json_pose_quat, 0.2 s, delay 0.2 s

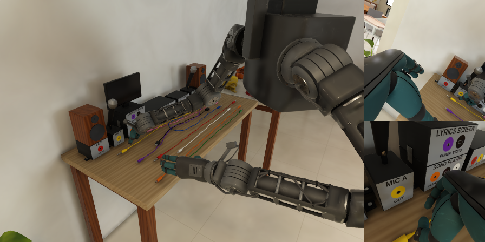R 553 -384 39, 46 -6 -89, -12 -99 0, 8, tips 17 31 106, 18 63 108, 7 44 74, -10 40 66. L 348 100 247, 9 -89 -44, -99 -2 -15, 96, tips 15 12 123, 21 -106 124, 4 -106 125, -13 -107 122. Base. Camera 447 744 726, -14 -88 -46, -99 16 -1
{"right": {"position": [0.553, -0.384, 0.039], "rotation": [0.016, 0.970, -0.057, 0.236], "gripper": 0.008, "thumb": [0.017, 0.031, 0.106], "index": [0.018, 0.063, 0.108], "middle": [0.007, 0.044, 0.074], "ring": [-0.010, 0.040, 0.066]}, "left": {"position": [0.348, 0.100, 0.247], "rotation": [0.320, 0.577, -0.623, 0.420], "gripper": 0.096, "thumb": [0.015, 0.012, 0.123], "index": [0.021, -0.106, 0.124], "middle": [0.004, -0.106, 0.125], "ring": [-0.013, -0.107, 0.122]}, "base": [0.000, 0.000, 0.000]}

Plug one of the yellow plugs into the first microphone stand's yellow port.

{"right": {"position": [0.558, -0.379, 0.042], "rotation": [-0.042, 0.955, 0.172, 0.236], "thumb": [0.018, 0.030, 0.107], "middle": [0.007, 0.043, 0.074]}, "base": [0.000, 0.000, 0.001]}
